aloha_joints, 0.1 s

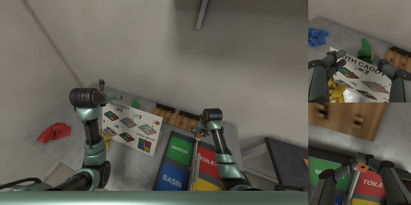R joints 5 14 105 14 -109 97, 436 -301 878, 1 0 -100, -6 -100 0, 8, tips 0 -12 143, 12 -1 140, -12 27 147. L joints 16 0 132 0 -104 90, 545 238 1127, 69 0 -72, 0 -100 0, 59, tips 0 39 146, 12 -38 147, -12 -38 147. Torso joints 796. Base. Head 0 49. Camera 132 -1 1555, 66 0 -75, 0 -100 0
[0.278, 0.007, 2.304, 0.006, -1.814, 1.574, 0.47, 0.000, 0.039, 0.146, 0.012, -0.038, 0.147, -0.012, -0.038, 0.147, 0.079, 0.237, 1.836, 0.247, -1.899, 1.699, 0.06, 0.000, -0.012, 0.143, 0.012, -0.001, 0.140, -0.012, 0.027, 0.147, 0.796, 0.000, 0.000, 0.000, 0.000, 0.849]

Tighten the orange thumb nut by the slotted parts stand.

[0.279, 0.007, 2.303, 0.007, -1.814, 1.574, 0.48, 0.000, 0.038, 0.146, 0.012, -0.038, 0.147, -0.012, -0.038, 0.147, 0.073, 0.235, 1.839, 0.246, -1.899, 1.700, 0.11, 0.000, -0.016, 0.143, 0.012, 0.004, 0.140, -0.012, 0.029, 0.147, 0.796, 0.000, 0.000, 0.000, 0.000, 0.849]
